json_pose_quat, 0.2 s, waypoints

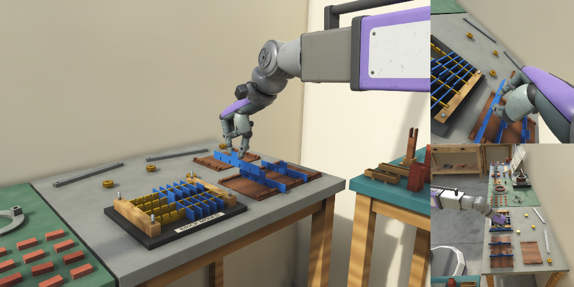R 728 1 97, 0 -1 -100, 99 15 0, 3, tips 16 29 122, 16 63 122, 7 32 71, -8 29 65, -17 31 57. Base. Camera 70 438 337, 83 -49 -27, -51 -86 -1
{"arm": {"position": [0.728, 0.001, 0.097], "rotation": [0.004, 0.652, 0.758, -0.003], "gripper": 0.003, "thumb": [0.016, 0.029, 0.122], "index": [0.016, 0.063, 0.122], "middle": [0.007, 0.032, 0.071], "ring": [-0.008, 0.029, 0.065], "little": [-0.017, 0.031, 0.057]}, "base": [0.000, 0.000, 0.000]}

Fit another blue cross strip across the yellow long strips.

{"arm": {"position": [0.721, 0.055, 0.097], "rotation": [0.005, 0.655, 0.755, -0.005], "gripper": 0.000, "thumb": [0.017, 0.038, 0.119], "index": [0.017, 0.056, 0.121], "ring": [-0.008, 0.029, 0.063], "little": [-0.016, 0.031, 0.058]}}
